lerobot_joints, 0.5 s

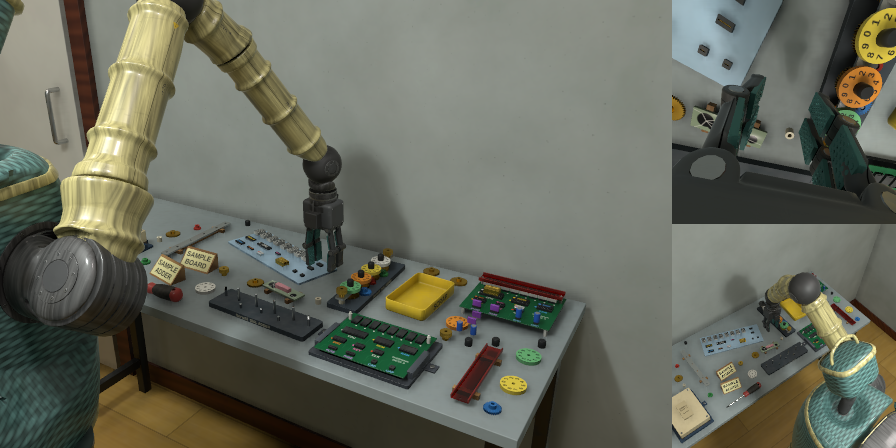R joints 142 -12 -14 111 30 -37 -22, 697 -266 80, 1 0 -100, -13 -99 0, 48. Torso joints 544. Base. Camera -483 -908 715, 82 43 -38, 46 -89 0
{"j1.pos": 142.3, "j2.pos": -11.6, "j3.pos": -14.2, "j4.pos": 111.2, "j5.pos": 30.3, "j6.pos": -36.5, "j7.pos": -22.0, "grip.pos": 43, "t1.pos": 544.1, "forward.pos": 0.0, "left.pos": 0.0, "turn_left.pos": 0.0}

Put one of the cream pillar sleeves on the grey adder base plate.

{"j1.pos": 146.6, "j2.pos": -12.2, "j3.pos": -14.0, "j4.pos": 114.3, "j5.pos": 29.5, "j6.pos": -37.6, "j7.pos": -21.7, "grip.pos": 100, "t1.pos": 544.0, "forward.pos": 0.2, "left.pos": 0.0, "turn_left.pos": 0.0}
